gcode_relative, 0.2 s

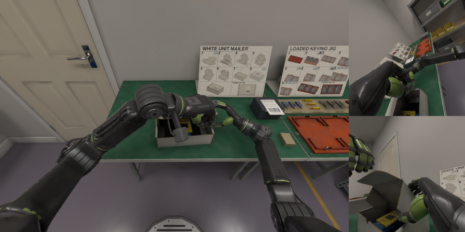R 527 -156 131, 10 95 -30, 69 15 71, 66, tips 15 7 124, 21 89 125, 4 88 125, -13 87 122, -27 84 109. L 402 -108 228, 15 -34 -93, -39 84 -37, 6, tips 15 -36 125, 21 -57 126, 4 -58 125, -12 -58 121, -31 -59 109. Base. Head 0 47. Camera 102 -1 584, 68 0 -73, 0 -100 0

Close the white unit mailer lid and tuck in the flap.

T1 G91 G1 X0.0 Y0.0 Z0.0 A0.0 B0.0 C0.0 S51.3
T2 G91 G1 X41.3 Y6.6 Z3.7 A-0.2 B0.0 C-0.2 S6.6
T2 M100 (little) 1.1 0.0 0.0
